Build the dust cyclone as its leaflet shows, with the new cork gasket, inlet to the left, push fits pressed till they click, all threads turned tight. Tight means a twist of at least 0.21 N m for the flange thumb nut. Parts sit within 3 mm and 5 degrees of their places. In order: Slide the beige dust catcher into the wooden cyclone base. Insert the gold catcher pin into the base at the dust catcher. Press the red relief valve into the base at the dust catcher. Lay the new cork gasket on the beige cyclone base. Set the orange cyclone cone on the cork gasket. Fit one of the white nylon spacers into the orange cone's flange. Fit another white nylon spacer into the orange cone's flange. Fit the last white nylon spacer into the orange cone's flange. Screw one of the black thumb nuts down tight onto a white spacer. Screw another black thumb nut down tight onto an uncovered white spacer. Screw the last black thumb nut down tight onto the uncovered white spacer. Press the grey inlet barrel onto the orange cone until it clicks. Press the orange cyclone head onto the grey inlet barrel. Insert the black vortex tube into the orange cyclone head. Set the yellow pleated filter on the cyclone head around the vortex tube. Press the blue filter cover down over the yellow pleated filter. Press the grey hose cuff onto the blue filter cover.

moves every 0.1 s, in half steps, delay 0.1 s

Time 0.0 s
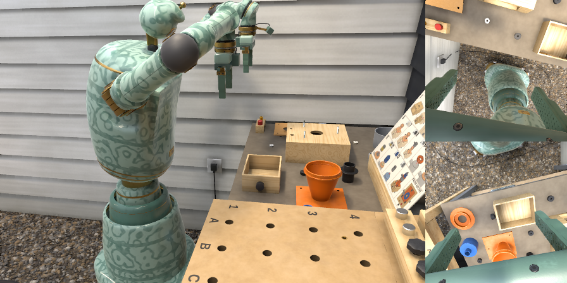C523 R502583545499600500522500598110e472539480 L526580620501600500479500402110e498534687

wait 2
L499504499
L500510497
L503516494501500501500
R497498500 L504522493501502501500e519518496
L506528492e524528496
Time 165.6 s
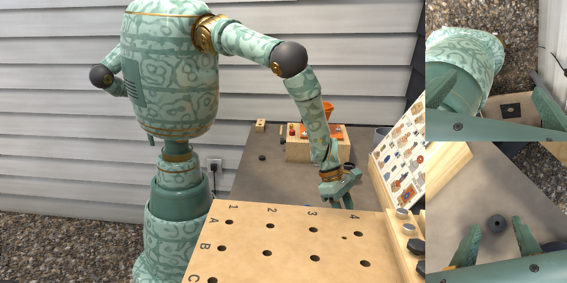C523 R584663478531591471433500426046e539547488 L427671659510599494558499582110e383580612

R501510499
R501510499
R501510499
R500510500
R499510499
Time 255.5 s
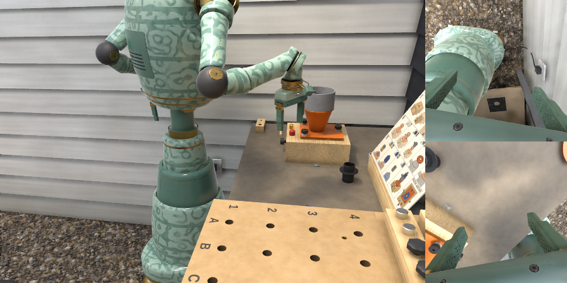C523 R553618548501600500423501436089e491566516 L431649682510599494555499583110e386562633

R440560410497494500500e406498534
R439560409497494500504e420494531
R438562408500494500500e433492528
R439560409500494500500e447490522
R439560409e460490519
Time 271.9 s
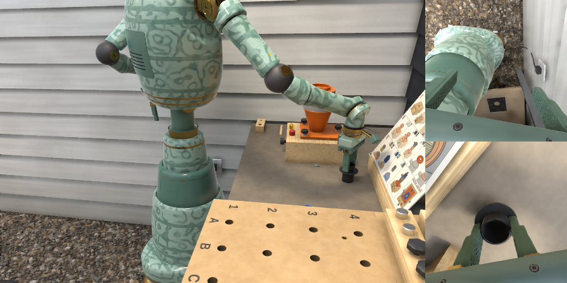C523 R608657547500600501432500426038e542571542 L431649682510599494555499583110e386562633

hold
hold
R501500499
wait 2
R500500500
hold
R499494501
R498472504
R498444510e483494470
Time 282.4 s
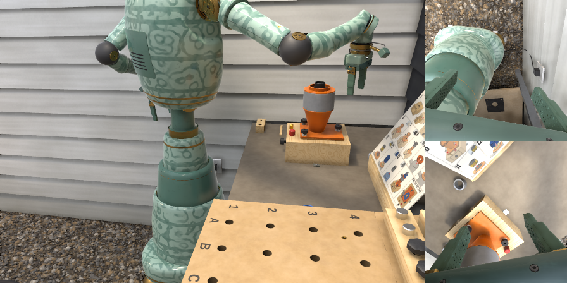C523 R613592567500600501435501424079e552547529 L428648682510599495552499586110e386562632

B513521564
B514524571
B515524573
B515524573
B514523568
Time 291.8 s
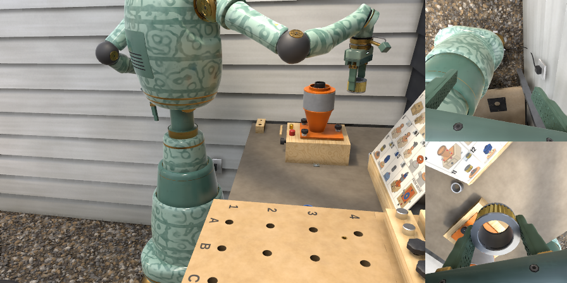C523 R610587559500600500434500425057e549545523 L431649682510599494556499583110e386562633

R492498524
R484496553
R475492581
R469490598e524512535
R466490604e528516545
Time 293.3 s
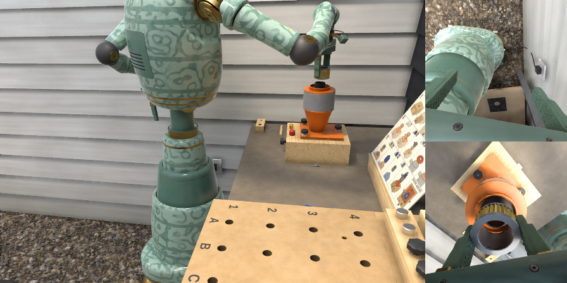C523 R595588609500600500433500426057e562552548 L431649682510599494555499583110e386562633

hold
hold
hold
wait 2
R499498496
hold
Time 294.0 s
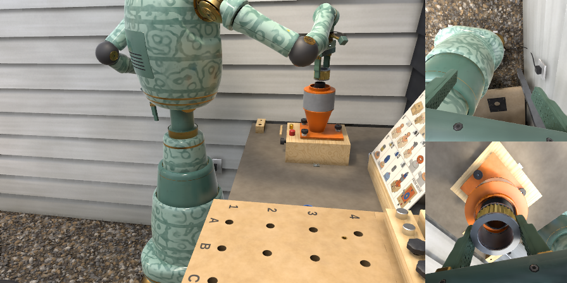C523 R595589609500600500433500426057e562553548 L431649682510599494555499583110e386562633

hold
hold
R499500501501502499500
R496502501507502496500
R494506500514500492500
R494508500517500489500
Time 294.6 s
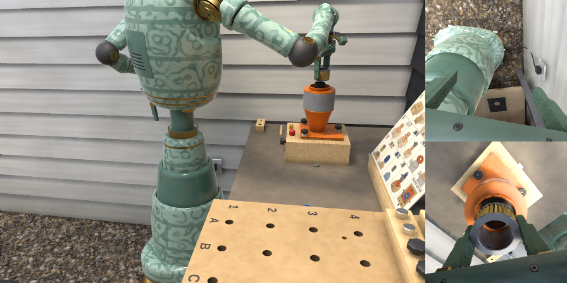C523 R595589609501600502432502427057e561553547 L431649682510599494555499583110e386562633

R496506498517502489500
R496504496517500492500
R499504496513500493500
R500508497
R500508503
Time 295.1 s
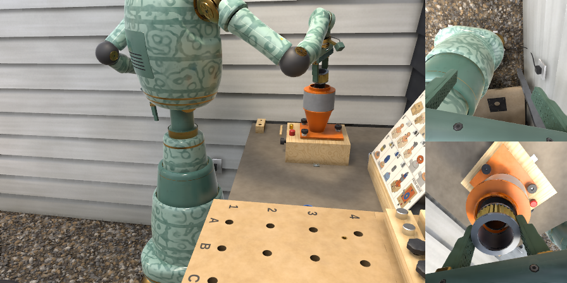C523 R594591608509598517433519428057e553559540 L431649682510599494555499583110e386562633

R503504509
R504502510493500504500e511502520
R503504506484500509500
R501504504478500512500
R501504504477500511500
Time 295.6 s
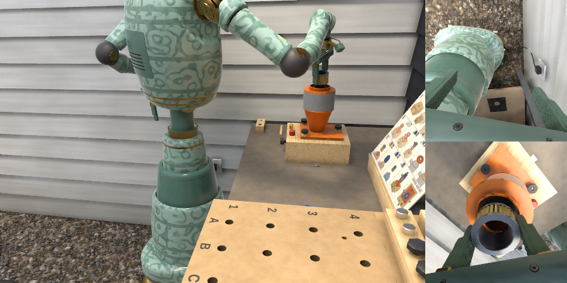C523 R594592610507599512432513427057e555559544 L431649682510599494556499583110e386562633

R501504501483500508500
R499508499
R497510497499500501500
R499510499
R500510500
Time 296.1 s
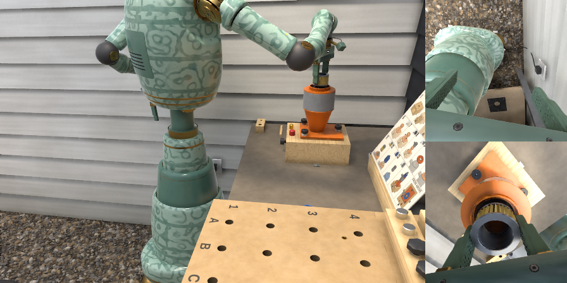C523 R594595610500600500432500427057e560557549 L431649682510599494555499583110e386562633

R500510500
R500510500
R500510500
R500508500
hold
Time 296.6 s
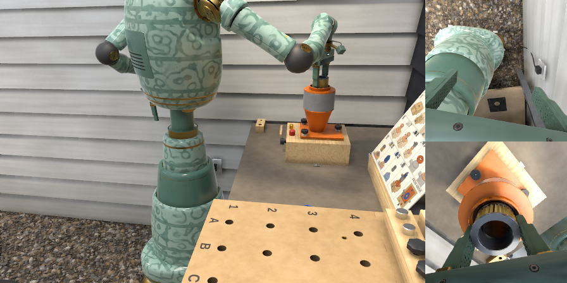C523 R594597610500600500432500427057e559558549 L431649682510599494555499583110e386562633

hold
R499500501500500500510
hold
hold
R500498500
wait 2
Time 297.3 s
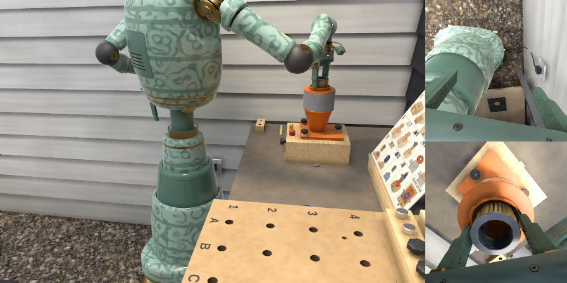C523 R594598610500600500432500427067e558558549 L431649682510599494555499583110e386562633

R500494500
R499470499
R500446492e516470491
R504446458
R510460420
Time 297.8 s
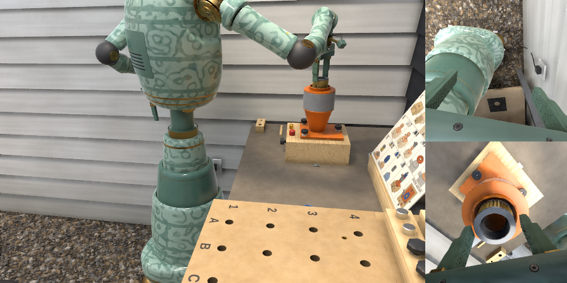C523 R595589606500600500432500427067e560553546 L431649682510599494556499583110e386562633

R513480391
R514494380e457472411
R509504376e449472414
R504512378e443466416
R495522384e439474426
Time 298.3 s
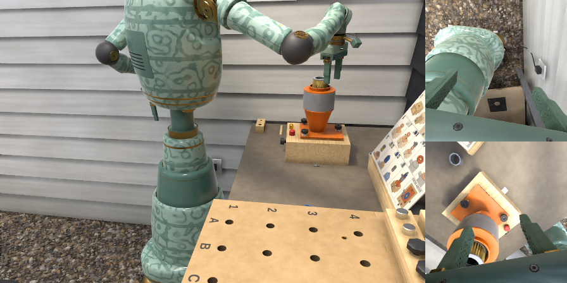C523 R597588575500600501432501427067e549544523 L431649682510599494555499583110e386562633

R488528391499500499497e432502443
R476540393e421536459
R466550394e412556473
R457558395e407564486
R452564399e407566497
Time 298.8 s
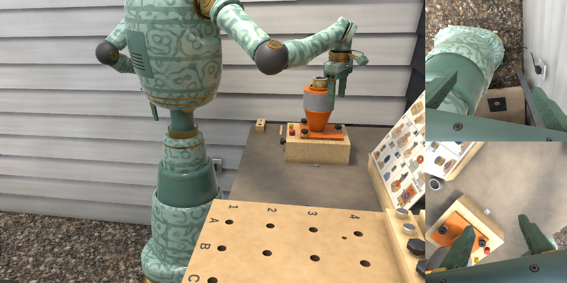C523 R591597550501600501433502426064e532550513 L431649682510599494555499583110e386562633

R452566402e411560507
R452566405497500503496e417554514
R449568405
R451568407497502500496
R451568407
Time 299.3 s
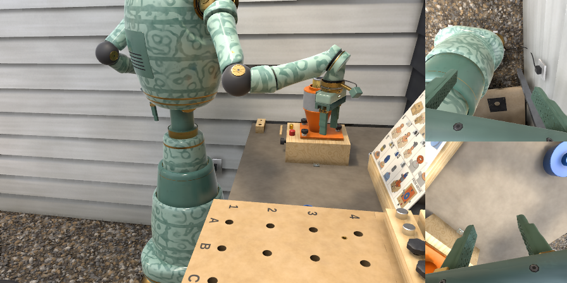C523 R578614524500600501433501426058e509565515 L431649682510599494556499583110e386562633

R449566408
R450566409
R449568408499500501497
R450568409e483514514
R450568409500500500500
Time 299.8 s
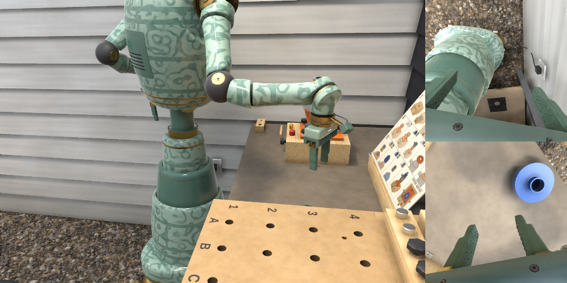C523 R564632496500600500433500426055e496571520 L431649682510599494555499583110e386562633

R456564418
R457562425
R472554452
R488544481
R497532500
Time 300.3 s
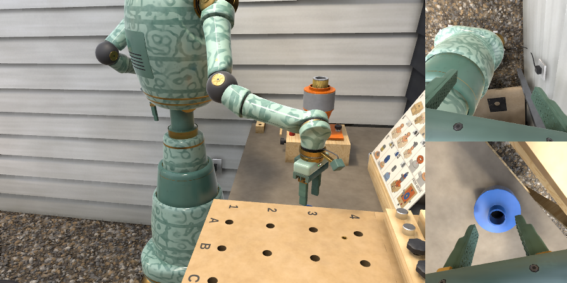C523 R555645479500600500433500426055e498571519 L431649682510599494555499583110e386562633

R498522504
hold
R500504503
hold
hold
hold
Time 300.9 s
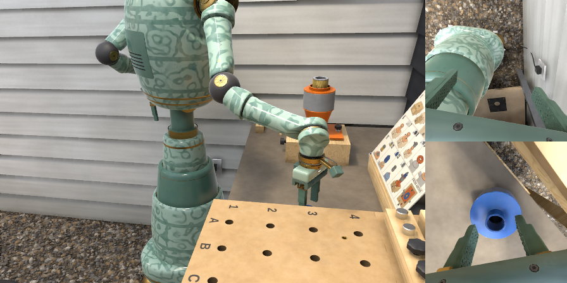C523 R555649479500600500433500426055e499572520 L431649682510599494556499583110e386562633

hold
hold
R500500503
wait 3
R500514500
R499528501
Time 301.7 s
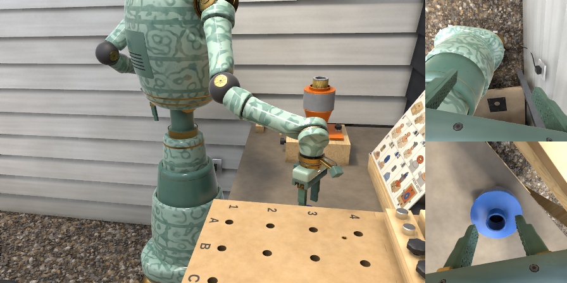C523 R555649480500600500433500426055e499572520 L431649682510599494555499583110e386562633

R499532501
R499528499
R500518500
hold
hold
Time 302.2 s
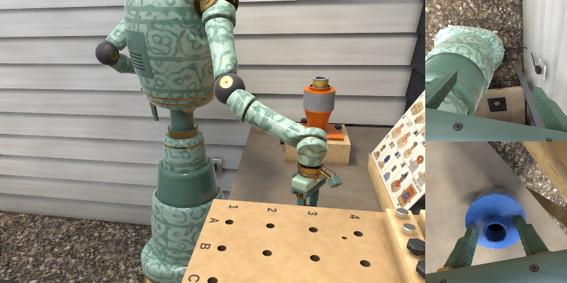C523 R555656480500600500433500426055e503573522 L431649682510599494555499583110e386562633

hold
R500498500500502500460
R500498500500502500460
R500500500500500500463
hold
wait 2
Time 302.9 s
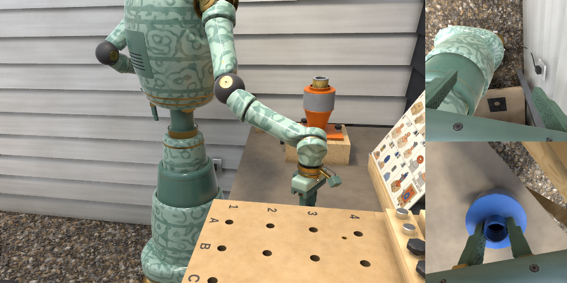C523 R555656480500600500433500426030e503573522 L431649682510599494555499583110e386562633

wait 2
R504474510
R509448524
R521432552e464506506
R534424577
R541422590
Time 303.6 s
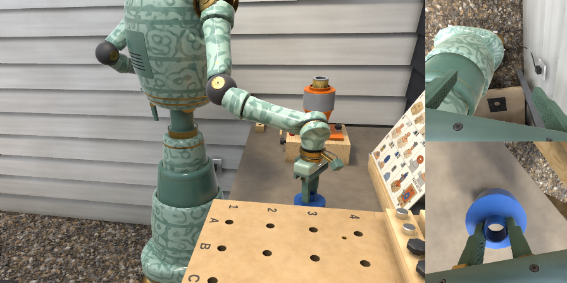C523 R558645488500600499432500426030e497573522 L431649682510599494555499583110e386562633

R542424592
R544424593
R544422593e521494494
R542422595
R542422595
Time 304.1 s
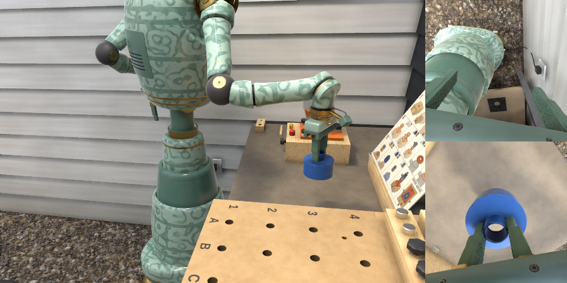C523 R570625512501600499432500426030e497573522 L431649682510599494555499583110e386562633

R544424593
R544424593
R542422595e573452473
R542420595503498500500e581444478
R542420595e591434483
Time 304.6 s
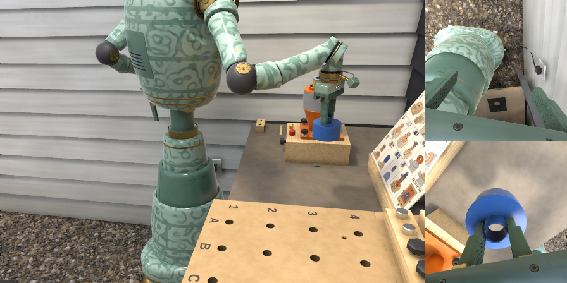C523 R582605537500600500432500427030e512564514 L431649682510599494555499583110e386562633

R542422595
R542422598
R541424596
R536432582e583414518
R526446563e560440523
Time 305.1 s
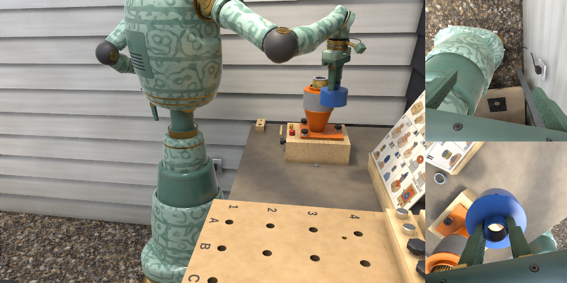C523 R594584563500600499432500426030e542537514 L431649682510599494555499583110e386562633

R524454554e549476531
R525452556e550502544
R531446565500498500500e555514558
R533442570e559510568
R528442586
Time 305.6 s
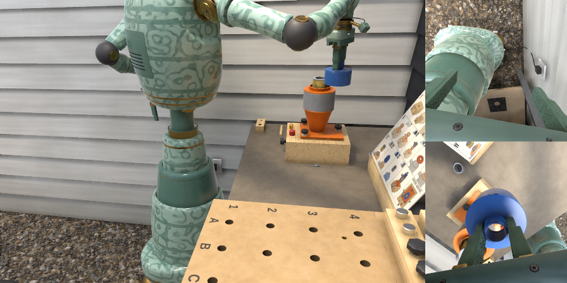C523 R601571579500600500433499426030e556536527 L431649682510599494556499583110e386562633

R517448600e558482577
R491476607e546488569
R461512605e528510556
R451546585
R459566561
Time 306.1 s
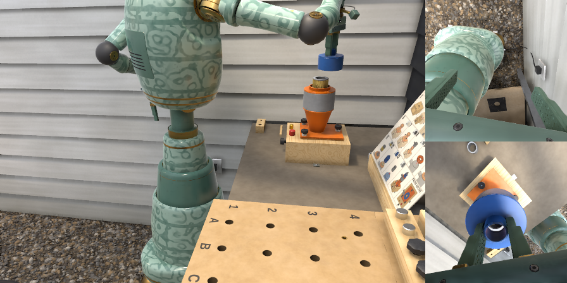C523 R599568603501600499432500426030e566535542 L431649682510599494555499583110e386562633

R476564533
R491550511
R499530501
R499518499
hold
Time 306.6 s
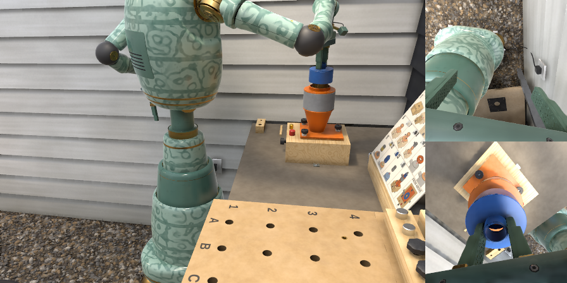C523 R594582609500600500432500426030e565545546 L431649682510599494555499583110e386562633

R500502500
hold
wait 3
R500500500503500500500
R497504500507500499500
R496506496510500496500
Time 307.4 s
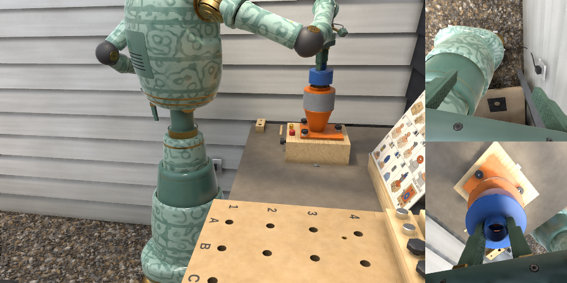C523 R595582609500600501433501426030e565545546 L431649682510599494555499583110e386562633

R496506493511500495500
R496504493511500495500
R499506496507500496500
R500508497
R500506503
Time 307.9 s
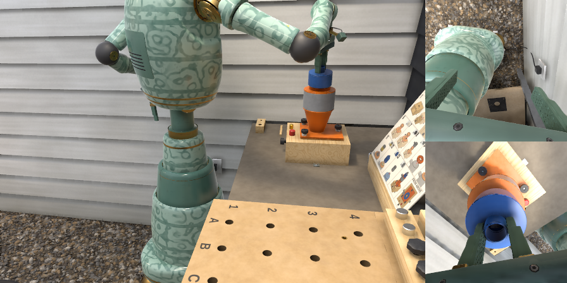C523 R594584608504599509433510427030e561548540 L431649682510599494555499583110e386562633

R501504507
R503502509497500503500
R503504509493500504500
R504504507489500505500
R503504506487500504500
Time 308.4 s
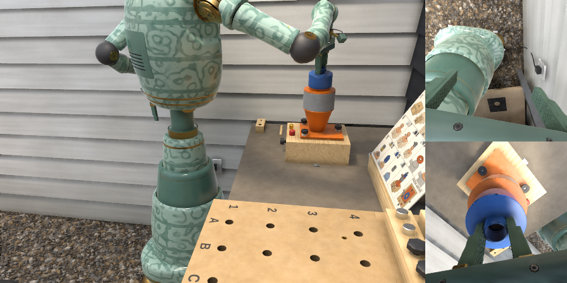C523 R594586609502600506433506426030e563548545 L431649682510599494556499583110e386562633

R501504504491500503500
R500504500
R499504499
R499506499
hold
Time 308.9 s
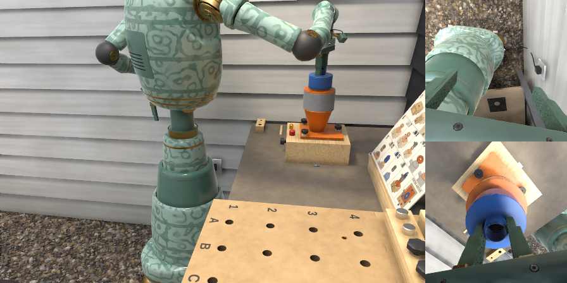C523 R595587610500600501432501426030e564548547 L431649682510599494555499583110e386562633

R500502500
Re498506504
hold
hold
hold
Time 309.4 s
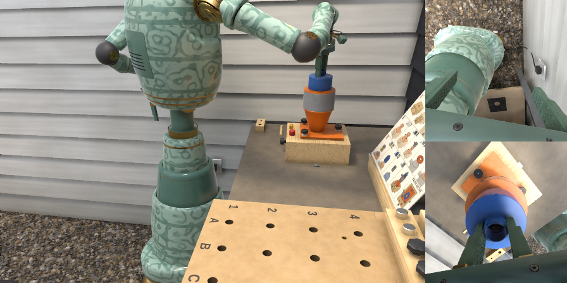C523 R595588610500600501433500426030e563549547 L431649682510599494555499583110e386562633

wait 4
R501506499
R501512499
R501516499
R501522499
R501524499
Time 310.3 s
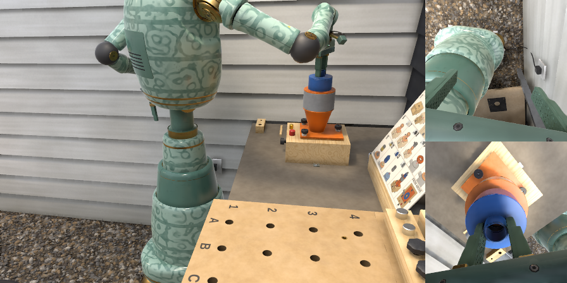C523 R595589610501600501433501426030e563550547 L430649682510599494555499583110e386562633

hold
hold
R501510499
R501500499500500500500
R500498500
R499498499500500500512
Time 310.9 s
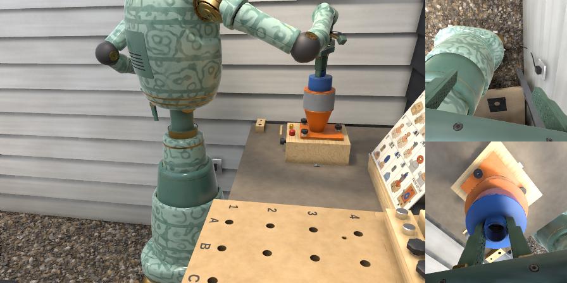C523 R595589610500600500433500426030e563549547 L431649682510599494555499583110e386562633

hold
hold
R500500500
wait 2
R500472500
R506448497500504500500
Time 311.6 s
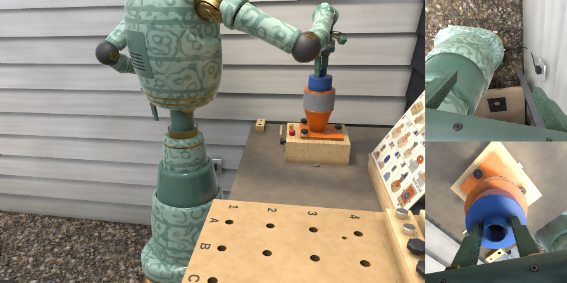C523 R595589610500600500433500426042e563549547 L431649682510599494555499583110e386562633

R530450483500524500500
R558472468500548500510e507478496
R582488453501568501500
R595496446501576501506
R596498445500578500500
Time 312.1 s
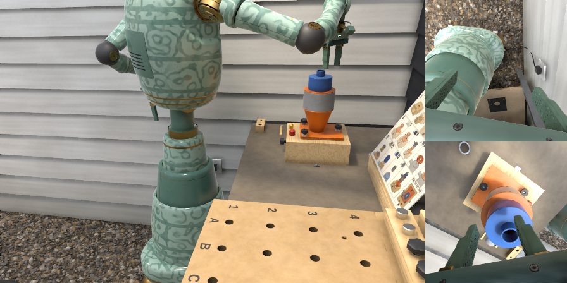C523 R605580604500600500413500450052e566542546 L431649682510599494555499583110e386562633

R588500450499572499503
R576500458499560499500
R563500465500550500500
R547500475500538500500
R533500483500528497500
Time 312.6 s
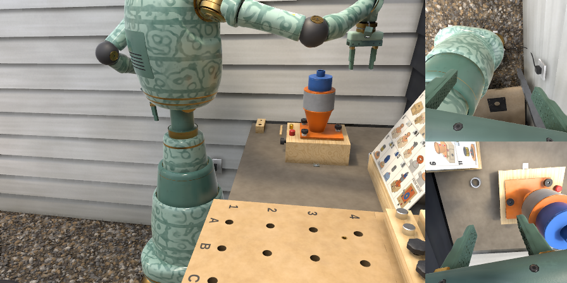C523 R627579591499600500400499509060e569538551 L431649682510599494555499583110e386562633

R516500491
R504498496499504499500
hold
hold
R500502500
